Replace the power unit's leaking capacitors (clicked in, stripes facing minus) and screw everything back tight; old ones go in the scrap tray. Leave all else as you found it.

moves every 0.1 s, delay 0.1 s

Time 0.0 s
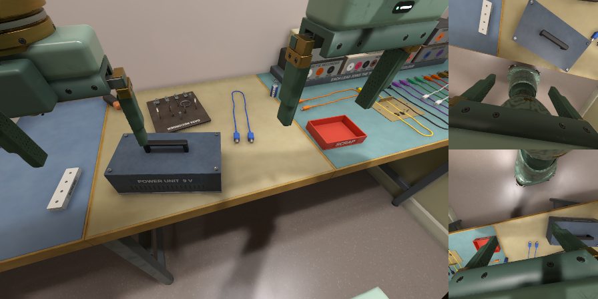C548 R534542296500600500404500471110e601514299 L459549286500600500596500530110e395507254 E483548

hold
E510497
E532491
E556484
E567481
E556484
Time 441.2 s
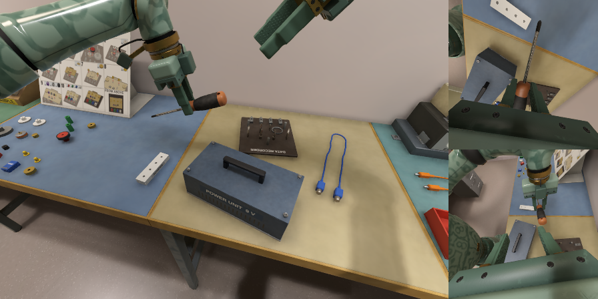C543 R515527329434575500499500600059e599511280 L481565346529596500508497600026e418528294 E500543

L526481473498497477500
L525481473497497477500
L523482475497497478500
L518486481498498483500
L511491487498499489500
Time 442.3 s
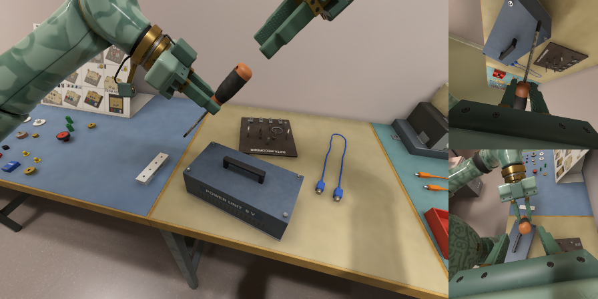C543 R515527329434575500499500600059e599511280 L497553329571570500500500600026e406546290 E500543

R488521500500500499500
R484525500
R481526500 L500499499
R480524500
R480523500
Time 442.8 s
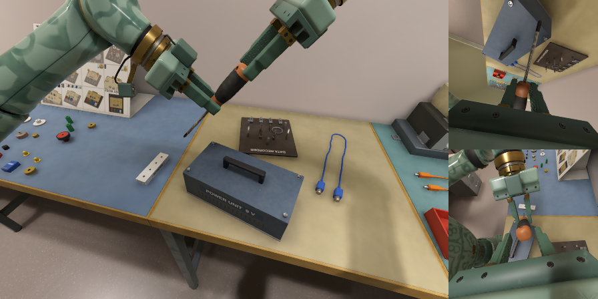C543 R509538329434575499499500600047e598516283 L497553329571571500500500600026e406546291 E500543

R481522500
R485516499
R490511499
hold
R499501499
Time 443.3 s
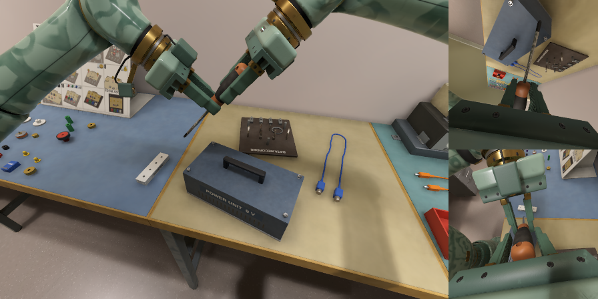C543 R500548329434575499499500600047e594520287 L497553329571571500500500600026e406546290 E500543

hold
R500499499500500500460
R500499499500500500460
R500499499500500500464
hold
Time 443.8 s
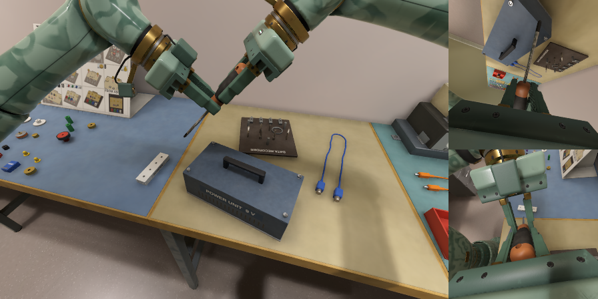C543 R500548329434575499499500600032e593520287 L497553329571571500500500600026e406546291 E500543

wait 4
L500500499500500500524
hold
hold
L500499499
hold
hold
L498497499
L493492499
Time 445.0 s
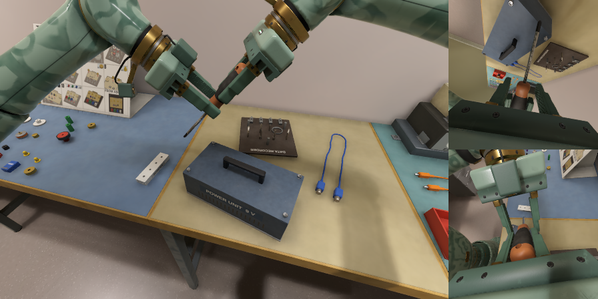C543 R500548329434575499499500600032e593520287 L497553329571571500500500600050e406546291 E500543

L485484499
L475476499
L466472498500500502500
L458474494500500505500
R502499496500500498500 L452481489500500509500
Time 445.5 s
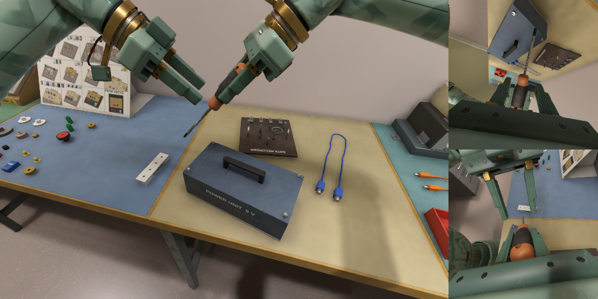C543 R500548329434575499499500600032e593520287 L489545329571571500500500600050e401540288 E500543

R506497491501500495500 L448490484500501513500
R513493481501499491500 L447497481500501516500
R521490469502498486500 L447500480500500517500
R526488460502498481500 L446500480500500518500
R529486455501497478500 L445500480500500518500
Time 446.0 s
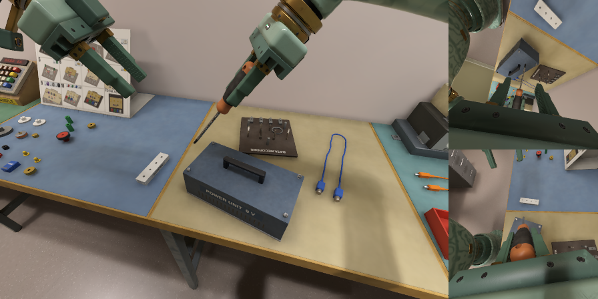C543 R504546324441581500498499600032e596514284 L463539322555583500500500600050e389530277 E500543

R531485453501497477500e503462474 L445500480500500518500
R533484452501497477500 L445500480500500518500
R533485452500497477500 L445500479499500518500
R532486454500496477500 L445499480499500518500
R526497463500497481500 L448499482500500518500
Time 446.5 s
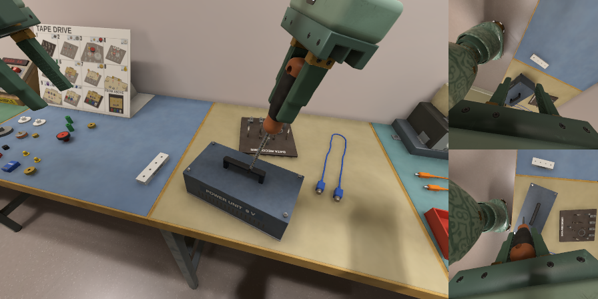C543 R521538299480598501492498600032e598496271 L432539311525597500500500600050e378521263 E500543

R516514476500498487500 L453499483500500516500
R508522488 L464500487500500512500
R503519496499500498500 L477500492500500508500
R501511499 L488499496499500505500
L495499498
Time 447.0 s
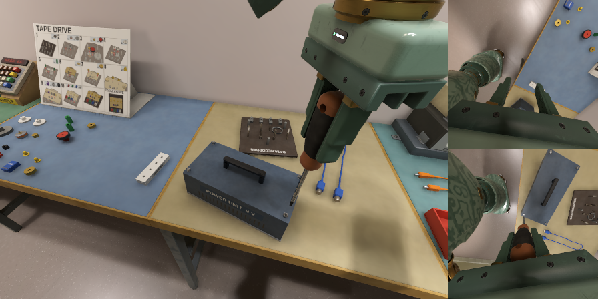C543 R529543288499600500489499599032e599493267 L411539303503600500500500600050e373516251 E500543

hold
hold
hold
R499502500500489500500
R499504501500476500500
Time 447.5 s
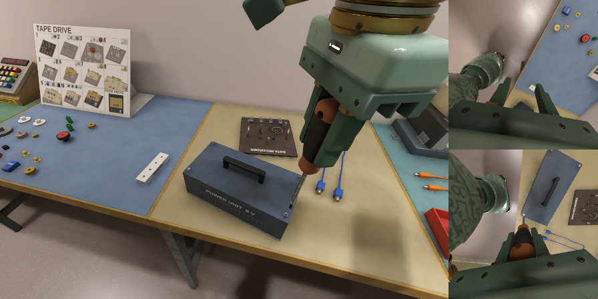C543 R529545288499600500489500599032e599494267 L410539303501600499500501600050e374516250 E500543

R499505501501462499500e499501502
R500504500501452500500e499501501
R500503499500447500500e499503503
R500504499500446500500
R500504499500446500500
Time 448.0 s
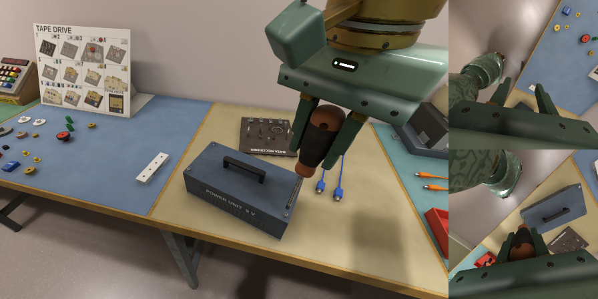C543 R528547288500600500421500562032e599495269 L410539303501600499500501600050e374516250 E500543

R500503499501448500500
R500503499501457499500e500501501
R500502499500469499500
R500500499500483500500
hold
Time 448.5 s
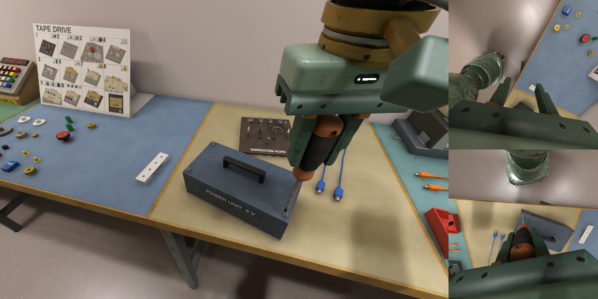C543 R528549288500600500400500494032e599496270 L410539303501600499500501600050e374515250 E500543

R501499500500499500500
hold
hold
R501502498
R503504497
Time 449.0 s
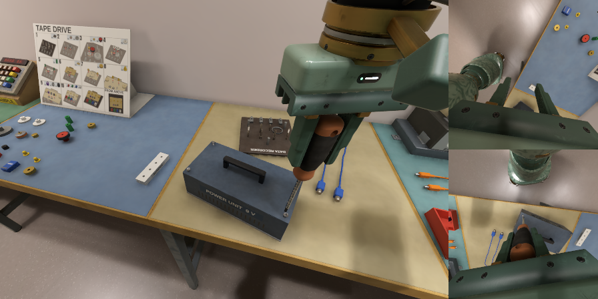C543 R529549288500600500401500489032e599497270 L410539303501600499500501600050e374515250 E500543

R503506498
R501507499500502500500
R500505500500511500500
R500503500500523500500
R499503500500538500500
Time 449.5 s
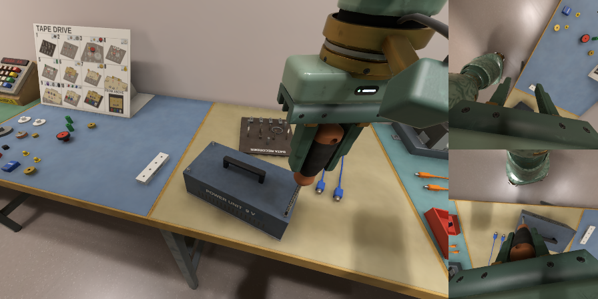C543 R529551287500600501400500495032e600498271 L410539303501600499500501600050e374516250 E500543

R499503500500549500500e498497499
R499503500500555500500
R499503501500557500500
R499503501499557500500
R500503502500556500500
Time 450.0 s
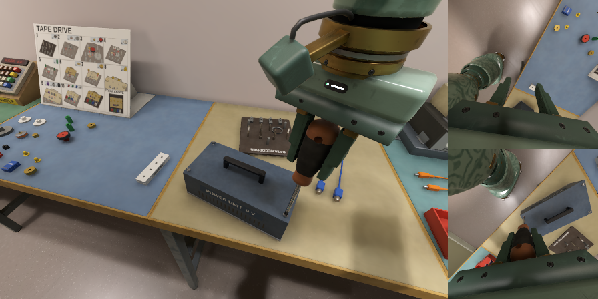C543 R529551288500600500430500571032e599497271 L410539303501600499500501600050e374516251 E500543

R500503501500556500500e499497498
R501503501500557500500
R501503501500557500500
R501503501500557500500
R501503501500557500500
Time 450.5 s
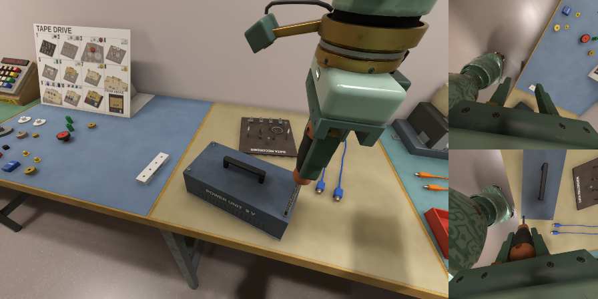C543 R528551288499600500533500594032e599496270 L410539303501600499500501600050e374516250 E500543

R501503501500556500500
R501503501500556500500e499496497
R502503501500557500500
R502503501500557500500
R502503500499557500500
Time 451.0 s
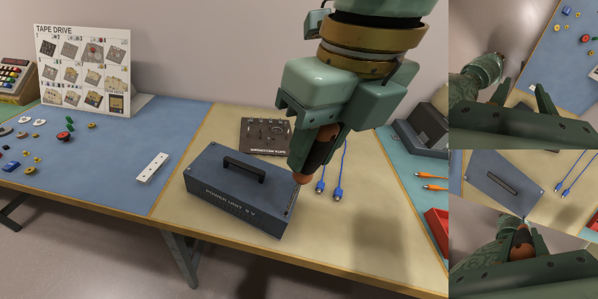C543 R529551289499600500595501532032e599495269 L410539303501600499500501600050e374516251 E500543

R502503500499557500500
R502503499500556499500e498496497
R501503499500556499500
R501503499499557500500
R501503499499557500500e499496496
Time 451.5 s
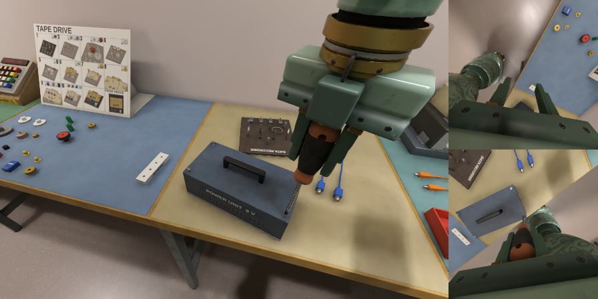C543 R530551289500600501571501429032e599493267 L410539303501600499500501600050e374516251 E500543

R501503499499555500500
R500503498500545500500
R500502499500533500500
R500498499500518500500
R500494499500505500500e501501501
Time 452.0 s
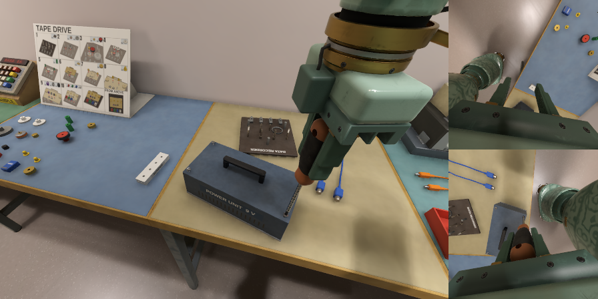C543 R530551288500600500500500400032e599491265 L410539303501600499500501600050e374515250 E500543

R500493500500490500500e502505505
R501496500500477500500
R500499501500462500500
R499500501500451500500
R499499500500446499500
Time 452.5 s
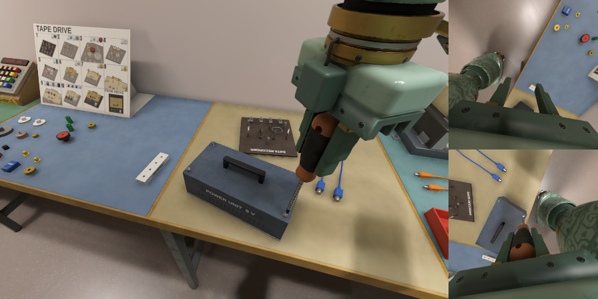C543 R530550288499600500538500408032e600493267 L410539303501600499500501600050e374516250 E500543

R500499500501445499500
R499499500501444500500e500501501
R499500500500444500500
R499500500500444500500
R498500500500444500500
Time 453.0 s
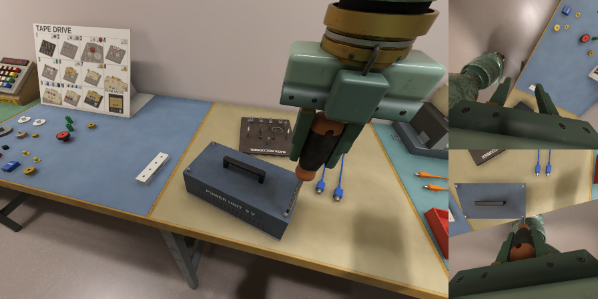C543 R529550289500600500596500472032e599495268 L410539303501600499500501600050e374516250 E500543

R499499499501444500500
R499499499501444500500e500500500
R499500498500444500500
R499500498500444500500
R499499498500444500500
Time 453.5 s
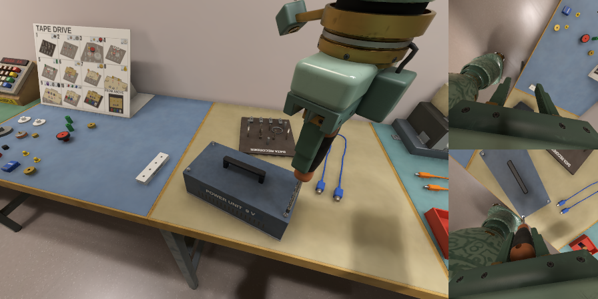C543 R529550289500600500574500567032e599496270 L410539303501600499500501600050e374515250 E500543

R500499498500444500500
R500499498500444500500e500500500
R500500498501444500500
R500499498501444500500
R501499498500444500500
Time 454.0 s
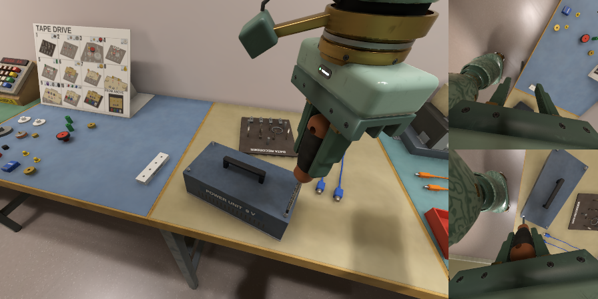C543 R528550288500600501473499596032e599497270 L410539303501600499500501600050e374515250 E500543

R501499499500445500500
R501500499500445500500e500499499
R501500499500444499500
R501499499501445499500
R501499499501455500500
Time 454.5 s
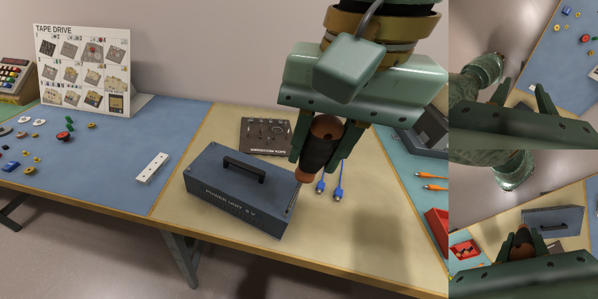C543 R529550287500600500404500529032e600498271 L410539303501600499500501600050e374516250 E500543

R501500499500468500500
R501500499500482500500
hold
hold
hold
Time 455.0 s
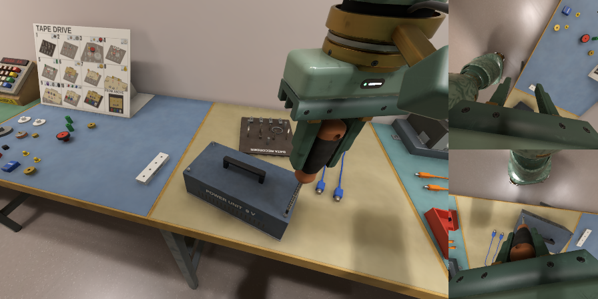C543 R529550287500600500401500489032e600498271 L410539303501600499500501600050e374516250 E500543

R500500499
R500502499
R500505500
R501507500500501500500
R500505500500511500500
R500503499500523500500
